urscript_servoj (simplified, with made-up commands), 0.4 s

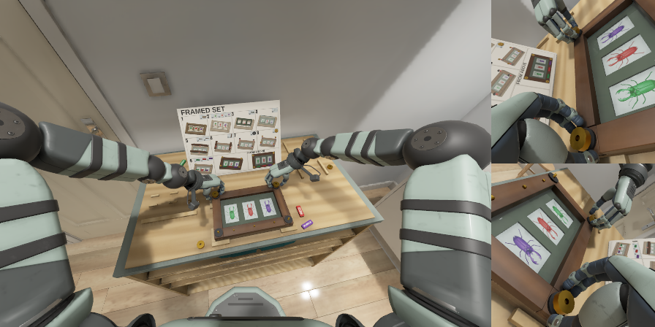R joints 122 21 20 88 -11 -42 -90, 518 -122 914, 0 0 -100, -4 100 0, 31, tips 13 17 104, 20 61 105, 6 61 106, -8 34 55. L joints 137 21 15 119 -5 1 -56, 468 116 915, -1 0 -100, -65 76 1, 31, tips 13 -18 104, 20 -61 105, 6 -61 106, -8 -34 55. Torso joints 717. Base. Head 0 47. Camera 134 0 1450, 68 0 -73, 0 -100 0
right: servoj([2.1377, 0.3689, 0.3525, 1.5299, -0.1974, -0.7270, -1.5726])
right: rq_move(156)
right: set_thumb([0.013, 0.017, 0.104])
right: set_index([0.020, 0.061, 0.105])
right: set_middle([0.006, 0.061, 0.106])
right: set_ring([-0.008, 0.034, 0.055])
left: servoj([2.3831, 0.3583, 0.2570, 2.0772, -0.0936, 0.0253, -0.9833])
left: rq_move(157)
left: set_thumb([0.013, -0.018, 0.104])
left: set_index([0.020, -0.061, 0.105])
left: set_middle([0.006, -0.061, 0.106])
left: set_ring([-0.008, -0.034, 0.055])
set_torso([0.717])
set_base([0.000, 0.000, 0.0000])
set_head([0.0001, 0.8219])

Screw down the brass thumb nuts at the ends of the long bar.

right: servoj([1.9811, 0.2041, 0.3254, 1.1567, -0.3843, -1.2605, -1.9022])
right: set_middle([0.006, 0.062, 0.106])
left: servoj([2.4257, 0.1718, 0.4020, 2.2065, 0.3136, 0.3668, -0.1435])
left: rq_move(156)
left: set_thumb([0.013, -0.017, 0.104])
set_torso([0.716])
